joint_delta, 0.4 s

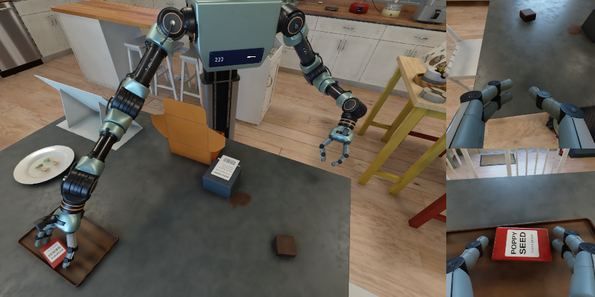R joints 22 39 48 10 -41 125, 559 -716 784, 43 -54 -73, -74 -67 6, 104, tips 0 -61 146, 12 60 147, -12 60 147. L joints -6 42 102 74 -60 39, 500 301 846, 46 -54 -71, -77 -64 -1, 25, tips 0 21 145, 12 -20 147, -12 -20 147. Torso joints 713. Base. Camera 932 -308 1469, -68 22 -69, 29 96 3

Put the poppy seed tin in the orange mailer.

R500500499500500500474t500514500i500486500m500488500 L501499500499499500499t500501500i500500500m500500500 B500500500
